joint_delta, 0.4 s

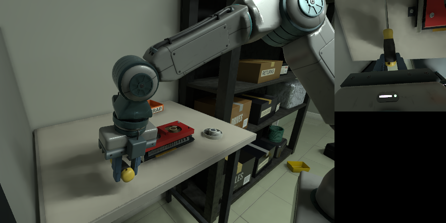R joints -11 34 43 90 -34 58 -101, 507 360 59, 18 5 -98, -25 -96 -9, 31. Torso joints 341. Base. Camera 229 559 332, 58 -74 -35, -78 -62 0

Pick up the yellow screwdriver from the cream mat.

R488520481529475454527490 B500500500
